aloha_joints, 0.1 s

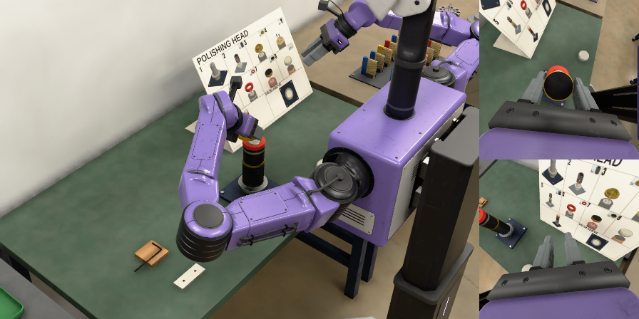R joints 86 96 113 133 85 68 -20, 451 -261 257, 54 45 -71, 64 -77 0, 25. L joints 113 74 81 133 105 63 -44, 388 99 237, 10 -70 -71, -99 -15 0, 55. Torso joints 717. Base. Camera -400 1154 1215, 47 -61 -63, -79 -62 1
[1.964, 1.290, 1.414, 2.326, 1.840, 1.099, -0.775, 0.58, 1.496, 1.674, 1.966, 2.327, 1.490, 1.189, -0.346, 0.27, 0.717, 0.000, 0.000, 0.000]

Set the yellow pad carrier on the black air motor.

[1.918, 1.196, 1.432, 2.321, 1.792, 1.012, -0.663, 0.54, 1.496, 1.676, 1.966, 2.331, 1.490, 1.187, -0.344, 0.27, 0.717, 0.000, 0.000, 0.000]
